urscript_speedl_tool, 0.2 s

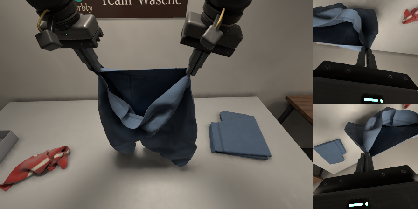R 92 192 348, -18 95 24, -97 -22 12, 2. L -170 194 372, 13 96 27, -98 8 17, 6. Base. Head 0 42. Camera 705, 0 67 74, 100 0 0

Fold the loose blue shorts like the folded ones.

speedl(in_tool([0.000, 0.000, 0.000, 0.00, 0.00, 0.00]), a=5) # right
rq_move(255) # right
speedl(in_tool([0.000, 0.000, 0.000, 0.00, 0.00, 0.00]), a=5) # left
rq_move(243) # left
set_base([0.000, 0.000, 0.00])
set_head([0.00, 0.00])
